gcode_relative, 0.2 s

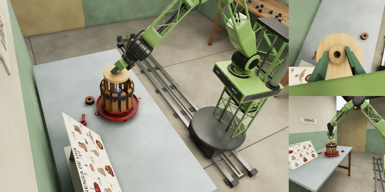R 948 25 1094, 38 -48 -80, -78 -63 1, 47. Base. Camera 1133 938 1819, -26 -66 -70, -95 31 7

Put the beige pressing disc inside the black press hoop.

G91 G1 X0.4 Y-0.2 Z-18.6 A0.0 B0.0 C0.0 S32.7
